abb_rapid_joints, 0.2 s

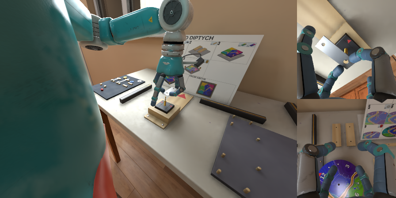R joints 53 56 -34 114 -130 81 -1, 559 -244 1104, 68 14 -72, -34 -81 -48, 57, tips 0 -35 123, 36 0 123, 0 36 123, -36 0 123. L joints 36 63 -39 127 -107 99 -12, 344 293 941, -1 0 -100, 27 -96 0, 19, tips 0 16 111, 75 0 122, 0 -16 111, -76 0 122. Torso joints 502. Base. Head 57 33. Camera 125 75 1116, 46 70 -54, 84 -55 0
T_ROB_R: MoveAbsJ [53.1,55.6,-34.0,114.2,-129.9,81.4,-1.4], vmax, fine, tool0;
T_ROB_R: g_MoveTo 57.5;
T_ROB_R: Set_thumb [0.0,-35.3,123.4];
T_ROB_R: Set_index [35.6,0.0,122.9];
T_ROB_R: Set_middle [0.0,35.6,122.9];
T_ROB_R: Set_ring [-35.6,0.0,122.9];
T_ROB_L: MoveAbsJ [36.1,62.7,-39.4,127.4,-107.1,99.4,-11.7], vmax, fine, tool0;
T_ROB_L: g_MoveTo 18.9;
T_ROB_L: Set_thumb [0.0,15.9,111.1];
T_ROB_L: Set_index [74.7,0.0,121.8];
T_ROB_L: Set_middle [0.0,-16.4,110.6];
T_ROB_L: Set_ring [-76.0,0.0,121.9];
Set_torso [502.2];
Set_base [0.0,0.0,0.0];
Set_head [56.9,33.0];

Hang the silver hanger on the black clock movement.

T_ROB_R: g_MoveTo 57.7;
T_ROB_R: Set_thumb [0.0,-35.5,122.5];
T_ROB_R: Set_index [36.0,0.0,123.0];
T_ROB_R: Set_middle [0.0,36.0,123.0];
T_ROB_R: Set_ring [-36.0,0.0,123.0];
T_ROB_L: MoveAbsJ [34.9,62.8,-40.0,127.3,-108.5,98.4,-12.2], vmax, fine, tool0;
T_ROB_L: g_MoveTo 4.3;
T_ROB_L: Set_thumb [0.0,6.5,104.7];
T_ROB_L: Set_index [75.1,0.0,122.0];
T_ROB_L: Set_middle [0.0,-1.9,101.4];
T_ROB_L: Set_ring [-75.9,0.0,122.0];
Set_base [-0.1,0.0,0.0];
